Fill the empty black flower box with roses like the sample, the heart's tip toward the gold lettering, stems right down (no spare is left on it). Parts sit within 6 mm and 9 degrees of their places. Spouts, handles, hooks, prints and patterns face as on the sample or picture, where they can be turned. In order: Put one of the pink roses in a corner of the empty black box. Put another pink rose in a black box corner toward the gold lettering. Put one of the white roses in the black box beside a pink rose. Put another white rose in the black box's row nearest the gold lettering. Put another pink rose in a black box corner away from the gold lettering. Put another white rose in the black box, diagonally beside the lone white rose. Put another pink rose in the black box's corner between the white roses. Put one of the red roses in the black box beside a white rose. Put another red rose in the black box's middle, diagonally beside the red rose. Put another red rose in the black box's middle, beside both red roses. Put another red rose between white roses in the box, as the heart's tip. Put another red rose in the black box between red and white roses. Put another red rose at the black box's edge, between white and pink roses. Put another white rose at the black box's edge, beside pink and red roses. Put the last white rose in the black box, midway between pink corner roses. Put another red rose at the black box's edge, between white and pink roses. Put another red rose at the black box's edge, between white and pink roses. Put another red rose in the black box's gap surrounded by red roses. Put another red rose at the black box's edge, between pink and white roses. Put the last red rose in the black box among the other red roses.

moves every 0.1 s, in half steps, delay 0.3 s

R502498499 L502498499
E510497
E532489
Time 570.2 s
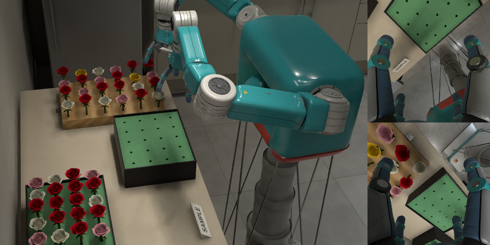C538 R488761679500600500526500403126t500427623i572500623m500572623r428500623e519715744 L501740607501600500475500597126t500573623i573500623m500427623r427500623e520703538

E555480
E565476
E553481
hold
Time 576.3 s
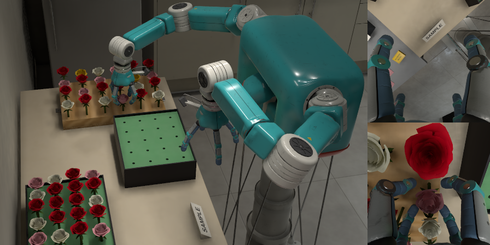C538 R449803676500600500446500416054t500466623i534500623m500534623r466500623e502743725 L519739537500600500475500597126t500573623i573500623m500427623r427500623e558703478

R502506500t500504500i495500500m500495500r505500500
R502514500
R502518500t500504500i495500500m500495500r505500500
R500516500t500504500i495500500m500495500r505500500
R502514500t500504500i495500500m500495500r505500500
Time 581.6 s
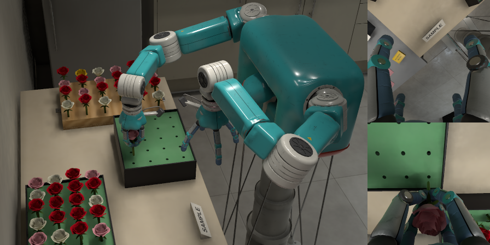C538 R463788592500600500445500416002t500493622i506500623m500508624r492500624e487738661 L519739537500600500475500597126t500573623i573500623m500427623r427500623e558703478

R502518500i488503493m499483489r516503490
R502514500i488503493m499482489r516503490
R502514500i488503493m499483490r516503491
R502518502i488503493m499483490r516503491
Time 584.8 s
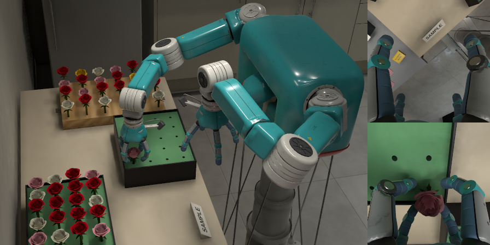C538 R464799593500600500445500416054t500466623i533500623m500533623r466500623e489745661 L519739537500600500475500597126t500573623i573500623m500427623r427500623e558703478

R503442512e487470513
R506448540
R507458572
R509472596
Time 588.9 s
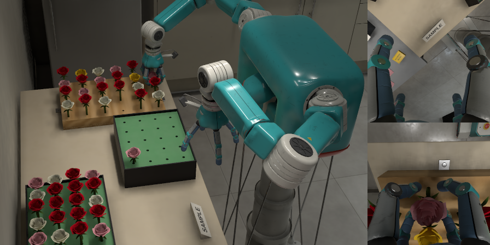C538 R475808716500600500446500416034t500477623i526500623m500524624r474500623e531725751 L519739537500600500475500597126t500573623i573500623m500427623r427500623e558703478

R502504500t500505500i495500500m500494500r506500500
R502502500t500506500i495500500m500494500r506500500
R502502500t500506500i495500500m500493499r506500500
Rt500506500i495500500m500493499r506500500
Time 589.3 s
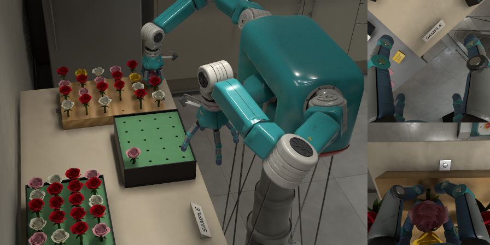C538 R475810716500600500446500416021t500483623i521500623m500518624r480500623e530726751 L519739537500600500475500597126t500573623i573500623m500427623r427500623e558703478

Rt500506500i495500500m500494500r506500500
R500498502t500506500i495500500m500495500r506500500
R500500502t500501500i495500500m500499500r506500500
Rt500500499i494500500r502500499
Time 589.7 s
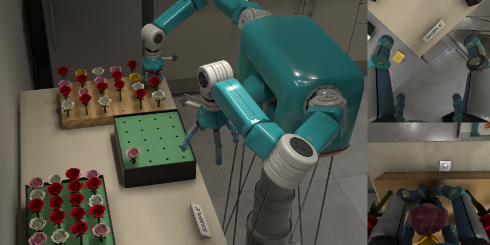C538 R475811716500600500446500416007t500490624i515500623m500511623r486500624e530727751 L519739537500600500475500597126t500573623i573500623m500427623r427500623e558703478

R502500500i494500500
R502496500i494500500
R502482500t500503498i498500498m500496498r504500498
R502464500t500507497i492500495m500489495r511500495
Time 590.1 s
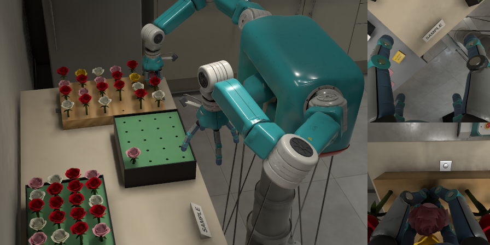C538 R474811716500600500446500416005t500492624i510500624m500510624r490500625e530727751 L519739537500600500475500597126t500573623i573500623m500427623r427500623e558703478

R502436500t500511494i488500491m500484491r517500491
R500412500t500510495r515500492
R503400494i488500493
R506398483
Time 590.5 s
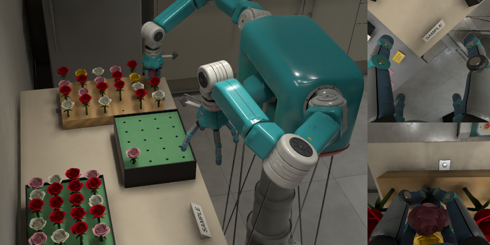C538 R475808716500600500446500416003t500492623i507500623m500509624r490500624e531724751 L519739537500600500475500597126t500573623i573500623m500427623r427500623e558703478

R511408463
R516420440
R521438422
R524454409e465522489
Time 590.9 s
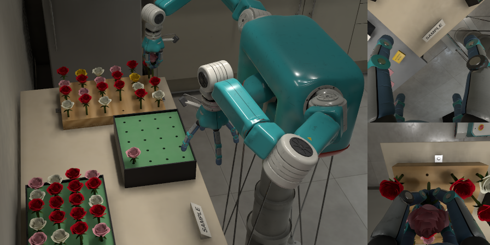C538 R475787715500600501445500416002t500493623i507500623m500508624r491500623e534712751 L519739537500600500475500597126t500573623i573500623m500427623r427500623e558703478

R525468405e452532482
R527478403
R527486399498500498500
R527492399
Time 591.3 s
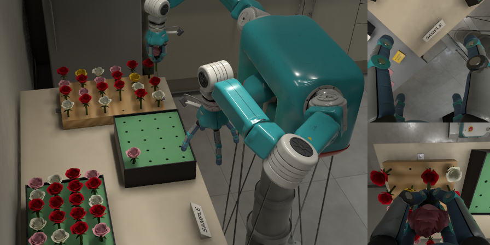C538 R479773698500600501445500416002t500493623i506500623m500508624r491500623e529712750 L519739537500600500475500597126t500573623i573500623m500427623r427500623e558703478

R527496399
R527498399
R527502399
R528504397i489500494m499485491r515500492e429522410
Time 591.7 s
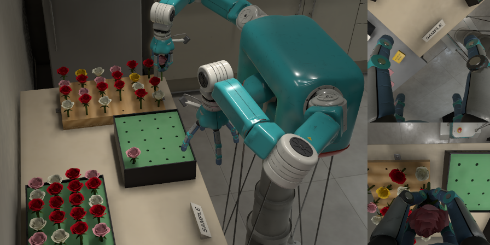C538 R485770676500600500446500416001t500493623i506500623m500508624r491500623e515722742 L519739537500600500475500597126t500573623i573500623m500427623r427500623e558703478

R529506399m499485491e437508407
R527506399m499485491e445498405
R527508399m498486491e451490404
R527510401m498486491e460502397
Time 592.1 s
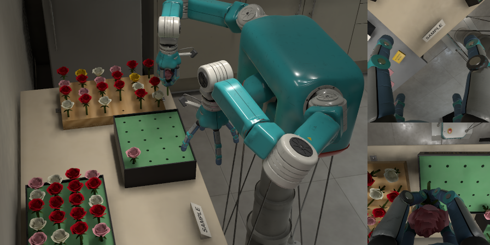C538 R491771653500600500446500416001t500493623i507500623m500508624r491500623e498730724 L519739537500600500475500597126t500573623i573500623m500427623r427500623e558703478

R527514401m498486491
R527516401m498486492
R527520403m498486492
R525526407m498486492
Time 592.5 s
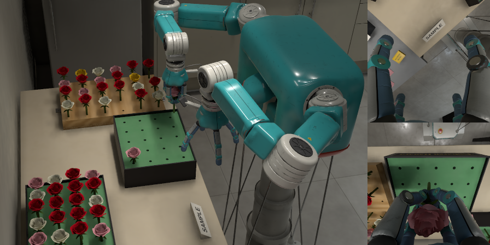C538 R496774631500600500446500416001t500493623i507500623m500508623r491500624e487730702 L519740537500600500475500597126t500573623i573500623m500427623r427500623e558703478

R521534424m498486492
R517540442m498486492
R511536469m498486492
R505526489m498486492
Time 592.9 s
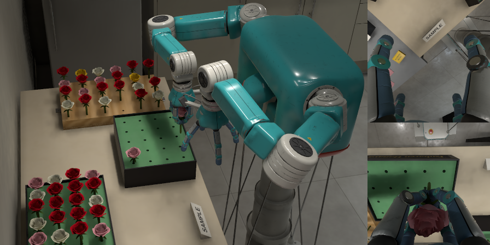C538 R502779609500600500445500416001t500493623i507500623m500508623r491500624e484734679 L519739537500600500475500597126t500573623i573500623m500427623r427500623e558703478

R502512500m498486492
Rm498486492
Rm498486492
Rm498486492r515500491
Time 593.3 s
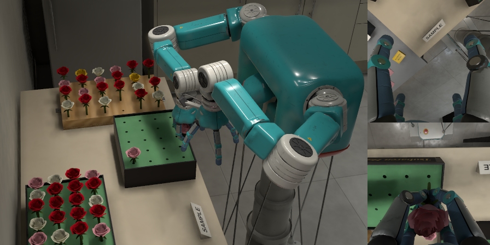C538 R504787601500600500446500416001t500493623i507500623m500508623r491500624e485739671 L519739537500600500475500597126t500573623i573500623m500427623r427500623e558703478

R502500500m498486492
R502508502t499508495m498486492
R502518502m498486492
R502524502m498486492
R502524502m498486492
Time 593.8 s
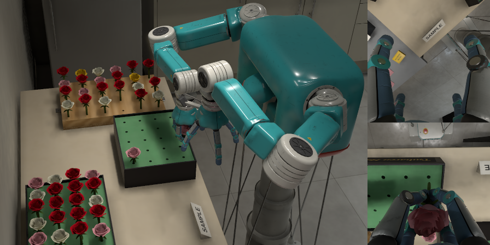C538 R504788601500600500446500416001t500493623i507500623m500508623r492500623e486740671 L519739537500600500475500597126t500573623i573500623m500427623r427500623e558703478

R502520500m498486492
R502518500t499508495m498486492
R502518500t499508495m498486492
R502518502t499508495m498486492
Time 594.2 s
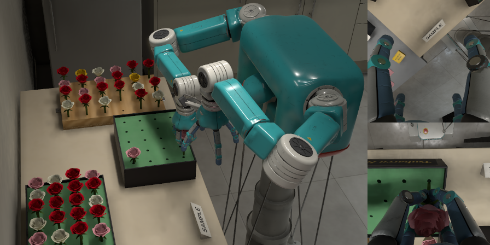C538 R504793601500600500446500416001t500493623i507500623m500508623r492500623e486742672 L519739537500600500475500597126t500573623i573500623m500427623r427500623e558703478

R504524502t499509495m498485491
R504530500t499510495i486501492m498483490r517500490
R504534500t499511494i485501491m498482489r519501489
R504534500t499512493i484501490m498481488r519501488
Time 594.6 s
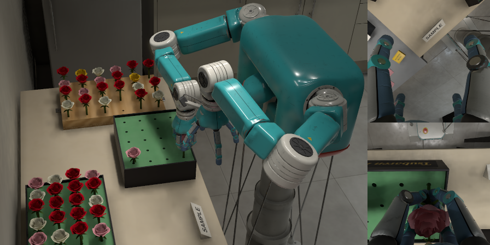C538 R504797601500600499446499416001t500493623i507500623m500508623r492500623e487745672 L519739537500600500475500597126t500573623i573500623m500427623r427500623e558703478

R504530500t499512493m497481488
R504524502t499512493m497481488
R504514502t499512493m497481488
Rt499512493m497481489
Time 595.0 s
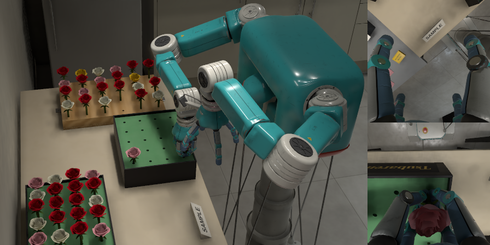C538 R505804601500600500446499416001t500494623i506500623m500508623r492500623e488748672 L519739537500600500475500597126t500573623i573500623m500427623r427500623e558703478

Rt499512493m497481488
Rt499512493m497481488
Rt499509495i488500493m498486492r515500492
R504506500t500503499i496500498m499495498r505500498
R502502500t500499500i501500500m500501500r499500500
R502498500t500498500i502500500m500502500r498500500
R502496502t500497500i503500500m500503500r497500500
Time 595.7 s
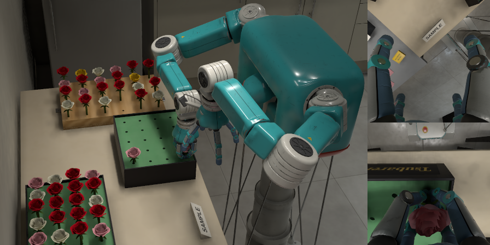C538 R505806601499600499446499416001t500494623i506500623m500508623r492500623e489749672 L519739537500600500475500597126t500573623i573500623m500427623r427500623e558703478

R502492502t500496500i504500500m500504500r496500500
R502488500t500488500i512500500m500513500r488500500
R502486500t500481500i520500500m500519500r481500500
R502486500t500479500i522500500m500521500r480500500
R500484502m500515500r485500500
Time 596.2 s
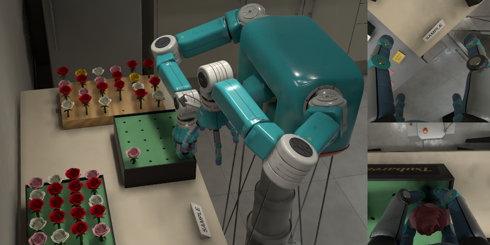C538 R505805601500600500446500416008t500490623i510500623m500511623r489500623e489749672 L519739537500600500475500597126t500573623i573500623m500427623r427500623e558703478

R502484502
R502482500
R502482500
R502480500
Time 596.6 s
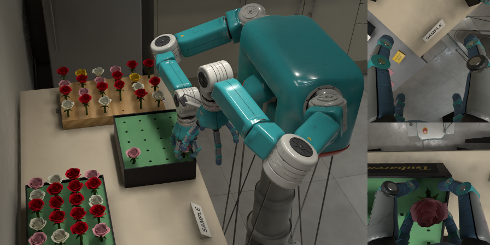C538 R505803601500600500446500416048t500469623i530500623m500530623r470500623e488748672 L519739537500600500475500597126t500573623i573500623m500427623r427500623e558703478

R502480500
R500476500
R500468502
R501452506
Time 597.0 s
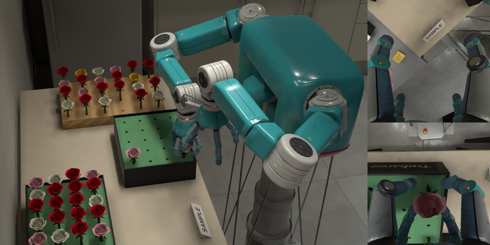C538 R505799601500600500446500416054t500466623i534500623m500534623r466500623e487746671 L519739537500600500475500597126t500573623i573500623m500427623r427500623e558703478

R499442514
R490450545
R481466576
R473478599
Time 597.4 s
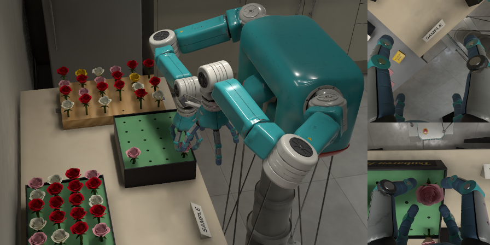C538 R505792601500600499446499416054t500466623i534500623m500534623r466500623e486743672 L519739537500600500475500597126t500573623i573500623m500427623r427500623e558703478

R472488605
R474496605
R472498605
R472500607e539472611
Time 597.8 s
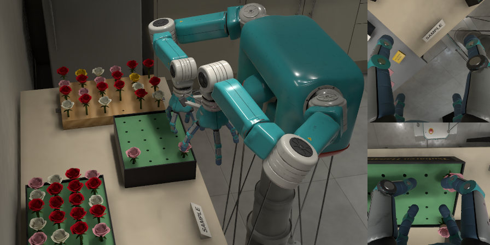C538 R500784616500600499446499416054t500466623i534500623m500534623r466500623e485738687 L519739537500600500475500597126t500573623i573500623m500427623r427500623e558703478

R472502607
R472504605
R472506605
R472510605
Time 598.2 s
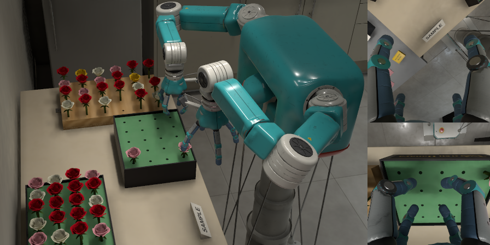C538 R494784640500600499445499416054t500466623i534500623m500534623r466500623e492734712 L519739537500600500475500597126t500573623i573500623m500427623r427500623e558703478

R472516603
R473526599
R476534589
R484550562
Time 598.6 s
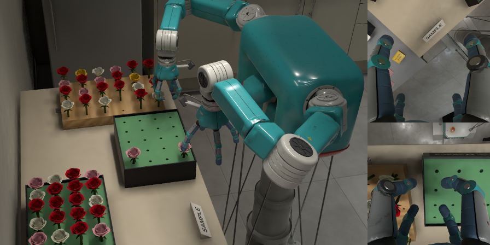C538 R488786663500600499446500416054t500466623i534500623m500534623r466500623e506727733 L519739537500600500475500597126t500573623i573500623m500427623r427500623e558703478

R491560531
R497552510
R500534500
R502516500
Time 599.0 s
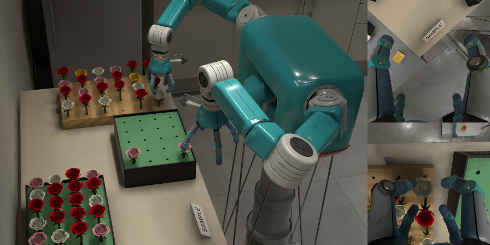C538 R482794682500600499446500416054t500466623i534500623m500534623r466500623e517723743 L519739537500600500475500597126t500573623i573500623m500427623r427500623e558703478

hold
hold
hold
R502506500t500505500i495500500m500494500r505500500
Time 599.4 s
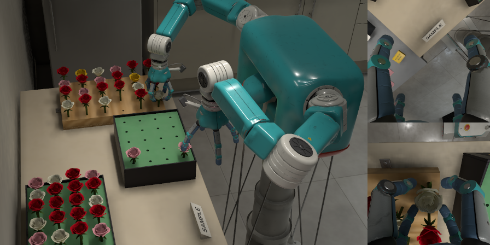C538 R482803683500600500446500416054t500466623i534500623m500534623r466500623e517727743 L519739537500600500475500597126t500573623i573500623m500427623r427500623e558703478

R502514500
R500516500t500505500r505500500
R500514500t500505500i495500500m500494500r505500500
R500514500t500505500i495500500m500494500r505500500
R502512500t500505500i495500500m500494500r505500500
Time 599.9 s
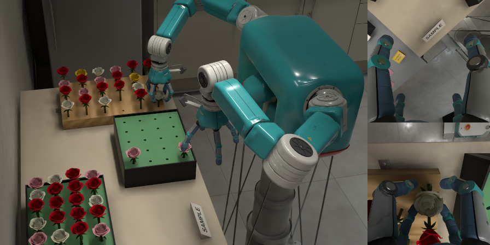C538 R482805683500600500446500416047t500470623i531500623m500531623r469500623e517728743 L519739537500600500475500597126t500573623i573500623m500427623r427500623e558703478

R502508500t500505500i495500500m500494500r506500500
R500506500t500505500i495500500m500494500r505500500
R500506500t500505500i495500500m500494500r506500500
R502504502t500505500i495500500m500494500r506500500
